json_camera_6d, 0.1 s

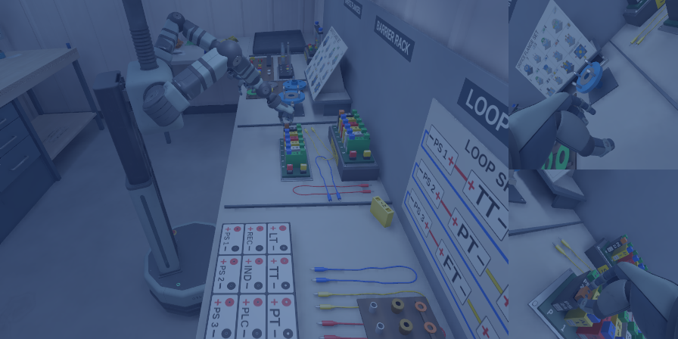R 151 -209 1426, 9 82 57, 100 -8 -4, 8, tips 13 24 104, 13 51 106, 5 38 53, -9 36 47. L -39 -413 1662, 7 80 59, -95 23 -19, 33, tips 12 -8 104, 13 -70 105, 5 -36 63, -8 -34 55. Base. Camera 796, -7 -80 -59
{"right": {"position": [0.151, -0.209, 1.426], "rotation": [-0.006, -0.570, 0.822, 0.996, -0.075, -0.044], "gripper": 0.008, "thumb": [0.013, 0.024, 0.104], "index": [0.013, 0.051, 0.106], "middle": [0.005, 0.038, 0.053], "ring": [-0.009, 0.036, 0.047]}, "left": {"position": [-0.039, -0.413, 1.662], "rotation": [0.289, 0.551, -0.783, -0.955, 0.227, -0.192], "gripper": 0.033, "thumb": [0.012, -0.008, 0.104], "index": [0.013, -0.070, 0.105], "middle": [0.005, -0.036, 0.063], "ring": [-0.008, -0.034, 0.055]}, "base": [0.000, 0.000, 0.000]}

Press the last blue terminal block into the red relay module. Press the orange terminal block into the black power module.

{"right": {"position": [0.150, -0.207, 1.428], "rotation": [-0.006, -0.568, 0.823, 0.996, -0.073, -0.043], "gripper": 0.000, "thumb": [0.014, 0.038, 0.100], "index": [0.016, 0.036, 0.101], "middle": [0.005, 0.038, 0.053], "ring": [-0.009, 0.037, 0.047]}, "left": {"position": [-0.039, -0.413, 1.662], "rotation": [0.289, 0.550, -0.783, -0.955, 0.227, -0.193], "gripper": 0.033, "thumb": [0.013, -0.008, 0.104], "index": [0.013, -0.069, 0.105], "middle": [0.005, -0.036, 0.062], "ring": [-0.008, -0.034, 0.055]}, "base": [0.000, 0.000, 0.000]}
